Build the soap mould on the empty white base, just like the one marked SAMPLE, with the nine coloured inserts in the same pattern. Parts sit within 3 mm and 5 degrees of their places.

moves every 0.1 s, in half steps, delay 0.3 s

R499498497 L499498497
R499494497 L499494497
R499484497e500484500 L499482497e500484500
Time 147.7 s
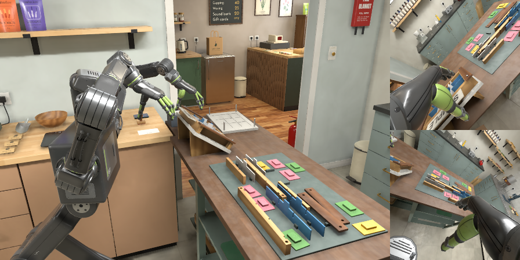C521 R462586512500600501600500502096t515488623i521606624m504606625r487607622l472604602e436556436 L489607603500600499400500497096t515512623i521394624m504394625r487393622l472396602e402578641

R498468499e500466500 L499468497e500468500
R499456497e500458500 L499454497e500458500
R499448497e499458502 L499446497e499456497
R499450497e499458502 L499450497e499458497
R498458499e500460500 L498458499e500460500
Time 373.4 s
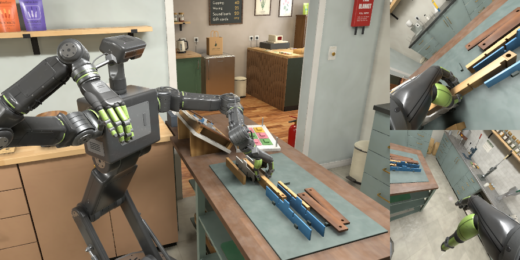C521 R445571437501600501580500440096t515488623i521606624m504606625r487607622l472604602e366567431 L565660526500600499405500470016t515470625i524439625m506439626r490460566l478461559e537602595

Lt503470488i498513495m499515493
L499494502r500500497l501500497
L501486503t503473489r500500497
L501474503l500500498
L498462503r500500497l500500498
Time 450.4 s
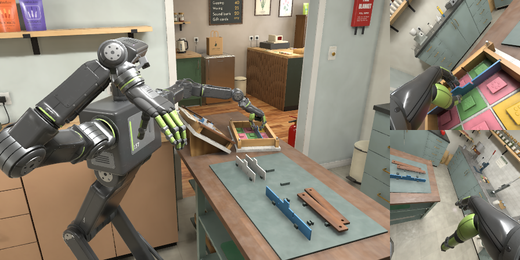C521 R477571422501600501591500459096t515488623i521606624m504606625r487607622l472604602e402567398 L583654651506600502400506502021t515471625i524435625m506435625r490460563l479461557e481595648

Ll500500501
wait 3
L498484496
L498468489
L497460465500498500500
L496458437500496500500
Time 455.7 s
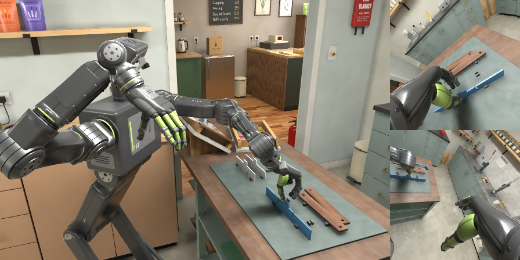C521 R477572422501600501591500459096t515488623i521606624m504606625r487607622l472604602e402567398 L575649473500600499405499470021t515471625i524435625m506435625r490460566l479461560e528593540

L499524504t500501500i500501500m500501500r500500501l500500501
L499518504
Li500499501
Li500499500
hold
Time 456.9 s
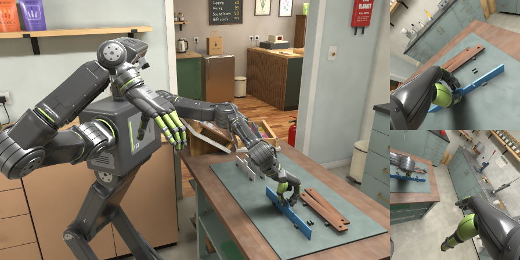C521 R477572422501600501591500459096t515488623i521606624m504606625r487607622l472604602e402567398 L575655474500600499405499470009t515465624i524442626m506441625r490460567l479461560e528597540

Lt500501500i500502499m500505500
Lt500493498i499504498m500502499r500500499l500500499
Lt501484494i498507497m500504497r500500497l501500497
Lt502477491i497509496m499507495
Lt502480492i497510496r500500497l501500497
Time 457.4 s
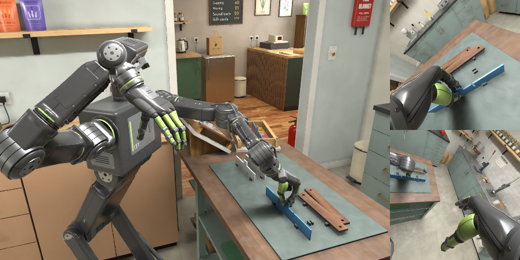C521 R477572422501600501591500459096t515488623i521606624m504606625r487607622l472604602e402567398 L575655474500600499405499470002t515464625i524447626m506448626r490460567l479461560e528597540

L498490503t502480492i497511495m499509495r500500497l501500497
L498480503r500500497
L499468502t503480492i498511496r500500497l500500498
L499462502e499476497
L498466503r500500497l500500498
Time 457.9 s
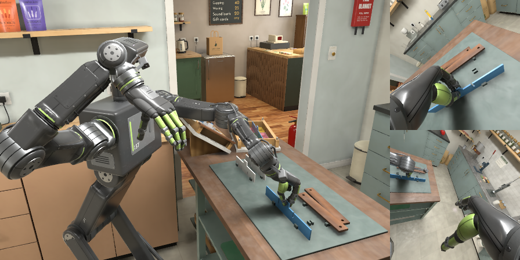C521 R477572422501600501591500459096t515488623i521606624m504606625r487607622l472604602e402567398 L575654474500600499405499470000t515461624i523447625m505447625r490460562l479461556e528596541

L498474503
L498486503
Lr499499499l500499499
hold
hold
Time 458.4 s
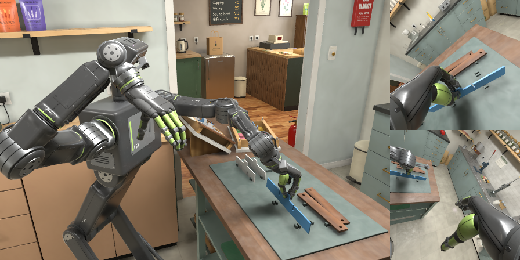C521 R477572422501600501591500459096t515488623i521606624m504606625r487607622l472604602e402567398 L575647474500600499405499470000t515461624i524448626m505447625r491460558l479461553e528592541

Lr500499499l500499499
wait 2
L498484506m500508496r500498499
L499470516
L497458541500502500500
L496454567
L497458592500504500500e525472593
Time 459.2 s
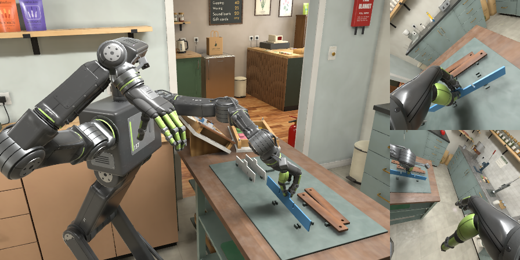C521 R477572422501600501591500459096t515488623i521606624m504606625r487607622l472604602e402567398 L575643476500600499405500470000t515461624i524448626m506447625r490457556l478459551e529590542

L495472605500504500500e520478607
L495482609500504500500e512486611
L495490609500504500500
L495494609500504500500
L495496609500504500500
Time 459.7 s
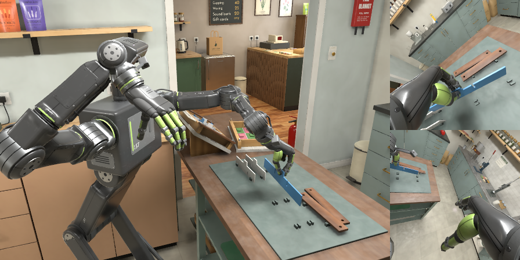C521 R477571422501600501591500460096t515488623i521606624m504606625r487607622l472604602e402567398 L574635499501600499404500473000t515461624i524448626m506447625r490457556l478459551e535584569

L496496610503504499500e481500605
L495498612503504499500e473500602
L495498609500504500500e465506604
L495498609500504500500e456506603
L495498609500504500500e450506594
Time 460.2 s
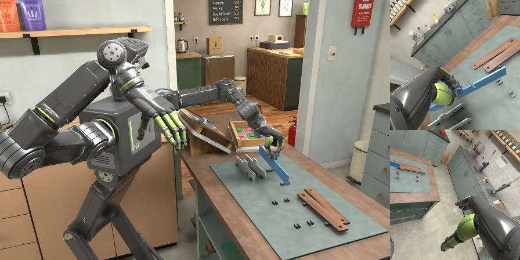C521 R477571422501600501591500459096t515488623i521606624m504606625r487607622l472604602e402567398 L573634529502600499403502477000t515461624i524448626m506447625r490457556l478459551e531584599

L495498609502504501500
L495496609501504498500
L495496609501504498500
L493498608500504500500
L493500608500504500500
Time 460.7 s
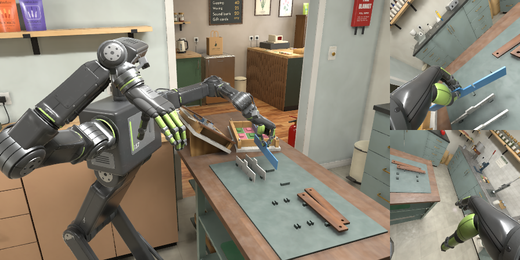C521 R477571422501600501591500459096t515488623i521606624m504606625r487607622l472604602e402567398 L572634558503600499402502481000t515461624i524448626m506447625r490457556l478459551e516587625

L493498608500504500500
L493498608501504498500
L493498608501504498500
L494498607500504500500
L494496607500504500500
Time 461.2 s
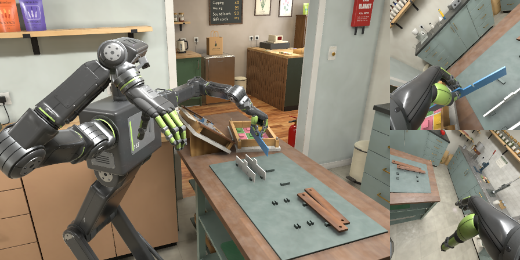C521 R477571422501600501591500459096t515488623i521606624m504606625r487607622l472604602e402567398 L571634588503600499401503485000t515461624i524448626m506447625r490457556l478459551e494592643

L493498608501504498500e433518521
L493498608501504498500e444520516
L494498607
L494500607501504498500
L492502605501504498500
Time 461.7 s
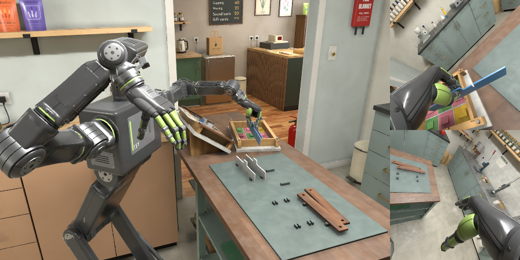C521 R477571422501600501591500459096t515488623i521606624m504606625r487607622l472604602e402567398 L570634621504600499401504489000t515461624i524448626m506447625r490457556l478459551e475597650

L494506599501504498500t504480492i497511495l500499500
L495508588501504498500e484510502
L495510562e490510501
L497510534e500506500
L498506513
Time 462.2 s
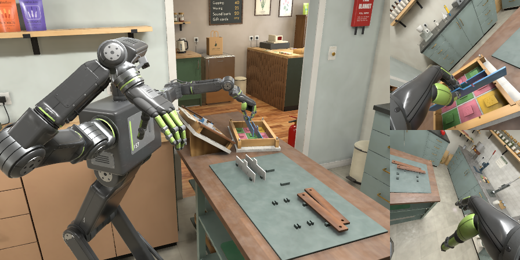C521 R477571423501600501591500459096t515488623i521606624m504606625r487607622l472604602e402567398 L569636646505600499400505493000t515461624i524448625m506447625r490457556l478458551e467599652

L499500502
hold
hold
hold
hold
L498496499500502500500
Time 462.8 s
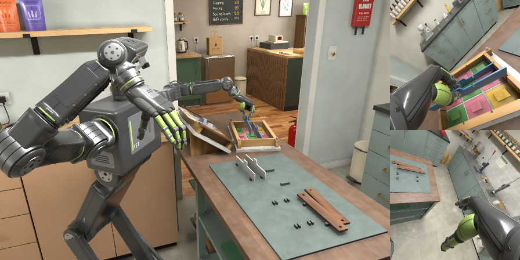C521 R477571423501600501591500459096t515488623i521606624m504606625r487607622l472604602e402567398 L568638651506600499400506493000t515461624i524448625m506447625r490457556l478458551e466599652

hold
L499498497500500500500
L499498497
hold
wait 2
L498496496
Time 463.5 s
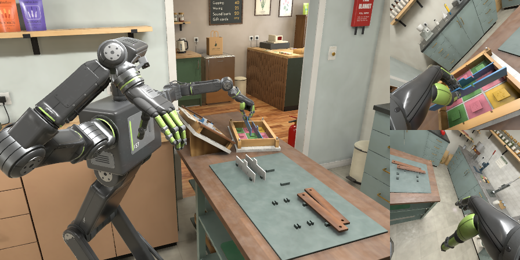C521 R477571423501600501591500459096t515488623i521606624m504606625r487607622l472604602e402567398 L568638651505600499400505493000t515461624i524448625m506447625r490457556l478458551e466599652

L499496494
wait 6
L497500498
L497504498501498498500
L497508498
L498508496503498499500
L499508497504496498500
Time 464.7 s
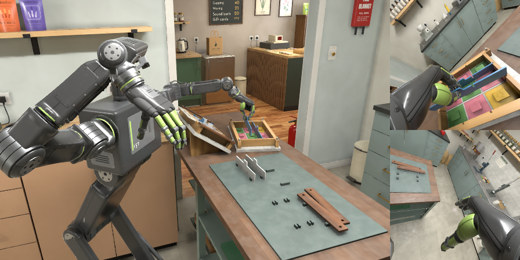C521 R477571423501600501591500459096t515488623i521606624m504606625r487607622l472604602e402567398 L568638650506600499400506493000t515461624i524448625m506447625r490457556l478458551e466599652

L498508499
L497508501
L498506499
L499506497
L499504497
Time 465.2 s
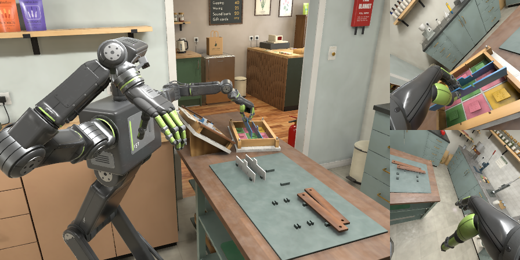C521 R477571422501600501591500459096t515488623i521606624m504606625r487607622l472604602e402567398 L568641650507600501401507491000t515461624i524448625m506447625r490457556l478458551e465599652

L499500494
L499500494
L498500496
L499502497497500501500
L498504499
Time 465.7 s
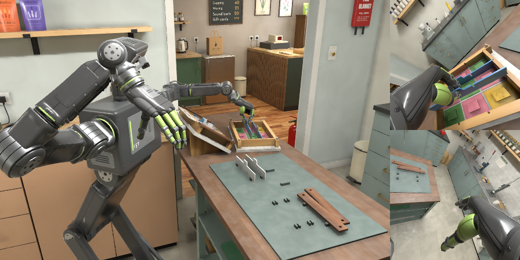C521 R477571423501600501591500459096t515488623i521606624m504606625r487607622l472604602e402567398 L568643650507600501401507491000t515461624i524448625m506447625r490457556l478458551e465599652

L499504502496500499500
L498506503496500499500
hold
hold
hold
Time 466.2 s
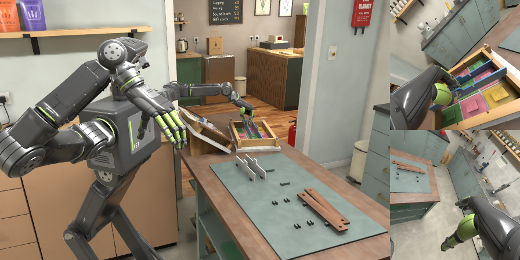C521 R477571423501600501591500459096t515488623i521606624m504606625r487607622l472604602e402567398 L568645650507600498401507491000t515461624i524448625m506447625r490457556l478458551e465599652

L498508499498500499500i496512495
L497522501
L499528502498500499500
L498528499
L498522499
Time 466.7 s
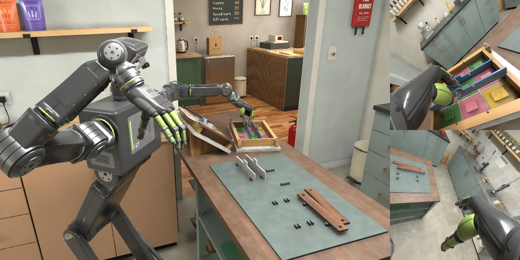C521 R477571422501600501591500459096t515488623i521606624m504606625r487607622l472604602e402567398 L568647650507600497401507491000t515461624i524448625m506447625r490457556l478458551e465600652

L498514499
L498506499
hold
hold
hold
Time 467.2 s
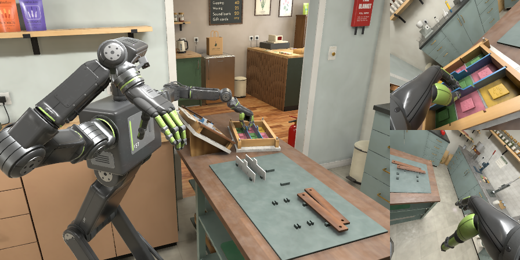C521 R477571422501600501591500459096t515488623i521606624m504606625r487607622l472604602e402567398 L568653650508600496401507491000t515461624i523448625m506447625r490457556l478458551e465600652

L500498500500500500500
hold
hold
hold
Lt504482493i498510496m500507497
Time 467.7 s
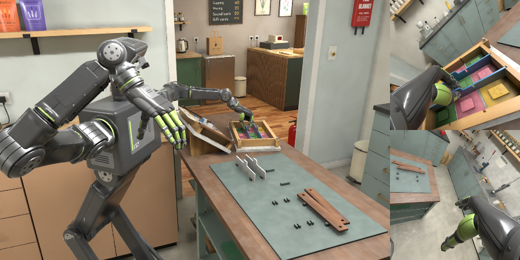C521 R477571422501600501591500459096t515488623i521606624m504606625r487607622l472604602e402567398 L568653650508600496401508491000t515461624i523448625m506447625r490457556l478458551e465600652

Lt502493498i499504499m500503499
Lt500501500i500499500m500499500
Lt500503500i500497500m499497500
Lt500504500i500493501m500495500
Lt500510500i501488500m500490500r500502503l501502502
Lt500507500i500490499r500503504l500501503
Lt500504500i500495499m500495500r500502506l501502505
Ll500501504
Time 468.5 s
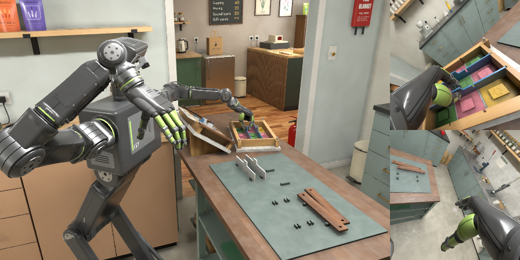C521 R477571423501600501591500459096t515488623i521606624m504606625r487607622l472604602e402567398 L568653650508600496401507490012t515467624i524440626m506440625r490458557l478458552e465600652

L499498497
Lr500500502l500500502
Lr500500502
Lr500500502l501500502
Lr500500502
